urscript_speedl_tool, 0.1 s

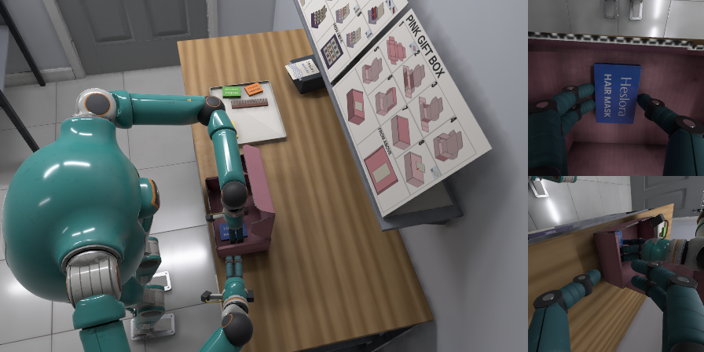R -7 1156 384, -6 62 78, -3 -78 62, 39, tips 0 -29 145, 12 27 147, -12 28 146. L -13 1278 559, -1 100 0, -20 0 98, 55, tips 0 37 146, 12 -36 147, -12 -36 147. Base. Camera 2120, 6 86 51, 100 -7 0

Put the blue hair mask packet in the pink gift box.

speedl(in_tool([0.000, 0.000, 0.000, 0.00, 0.00, 0.00]), a=5) # right
rq_move(176) # right
set_thumb([0.000, 0.000, 0.000]) # right
set_index([0.000, 0.000, 0.000]) # right
set_middle([0.000, 0.000, 0.000]) # right
speedl(in_tool([0.000, 0.000, 0.000, 0.00, 0.00, 0.00]), a=5) # left
rq_move(129) # left
set_thumb([0.000, 0.000, 0.000]) # left
set_index([0.000, 0.000, 0.000]) # left
set_middle([0.000, 0.000, 0.000]) # left
set_base([0.000, 0.000, 0.00])
